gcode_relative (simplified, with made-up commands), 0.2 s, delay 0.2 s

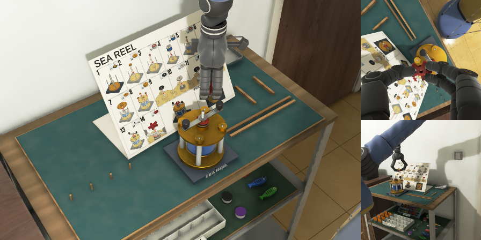R 638 -86 232, 0 0 -100, -70 71 0, 20, tips 0 -23 159, 15 19 160, -15 19 160. Base. Camera 54 594 1039, 49 -49 -72, -70 -72 1

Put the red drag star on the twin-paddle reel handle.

G91 G1 X-4.4 Y11.2 Z-11.2 A0.0 B0.1 C5.5 S4.8
